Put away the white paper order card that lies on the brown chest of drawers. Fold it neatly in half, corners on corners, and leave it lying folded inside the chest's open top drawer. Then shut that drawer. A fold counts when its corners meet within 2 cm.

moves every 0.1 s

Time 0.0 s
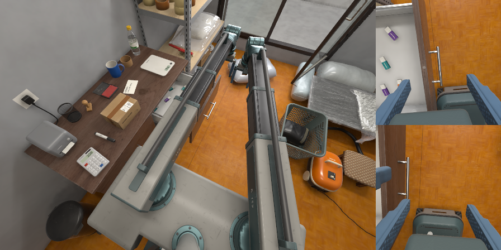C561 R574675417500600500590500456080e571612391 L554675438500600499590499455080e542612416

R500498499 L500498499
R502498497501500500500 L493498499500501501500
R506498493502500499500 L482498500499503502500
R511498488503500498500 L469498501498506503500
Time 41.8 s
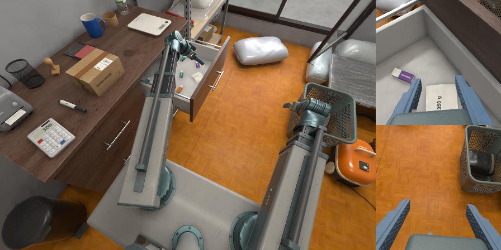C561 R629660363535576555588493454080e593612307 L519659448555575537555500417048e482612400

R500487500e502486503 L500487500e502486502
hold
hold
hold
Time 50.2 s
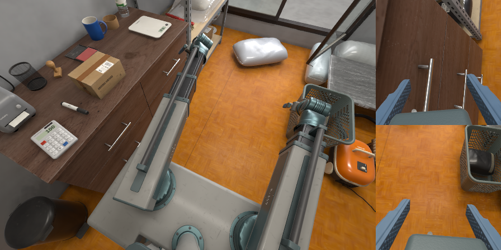C561 R629661363534577554589493454080e594612307 L498659455468574559583551480079e510612395

done
